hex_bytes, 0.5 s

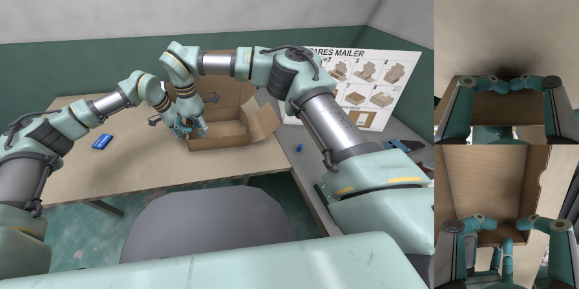R -76 412 383, 11 99 -12, -30 -8 -95, 33, tips 0 -26 132, 22 13 132, -17 12 126. L -120 465 433, 41 91 7, -58 21 79, 8, tips 0 13 128, 5 -1 123, -15 -9 132. Base. Head -6 52. Camera 481, 0 79 61, 100 0 0

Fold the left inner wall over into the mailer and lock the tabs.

7FC7FA82E800800800B0780080080080080080078E81583D800800800800800800FFF80085A8498747BD86278C7B9879800800800800800
